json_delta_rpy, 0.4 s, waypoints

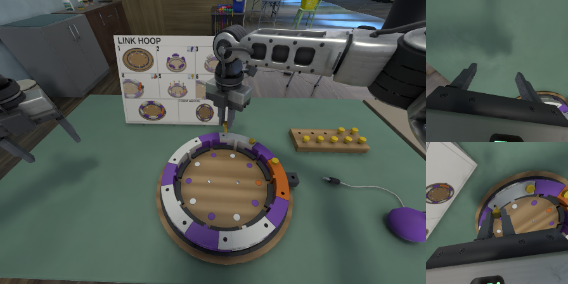R 495 -25 102, -1 0 -100, -55 -83 1, 17. L 361 391 130, 0 0 -100, 69 -72 0, 83. Base. Head 2 47. Camera 120 3 417, 68 2 -73, 3 -100 0

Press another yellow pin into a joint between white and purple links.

{"right": {"position": {"x": 0.2, "y": 4.3, "z": -4.7}, "rotation": {"roll": 0.2, "pitch": -0.1, "yaw": 0.0}, "grip": 0.00}, "left": {"position": {"x": -0.1, "y": -0.2, "z": 0.0}}, "base": {"forward": 0.1, "left": 0.0, "turn_left": 0.0}, "head": {"pan": -0.1, "tilt": 0.0}}
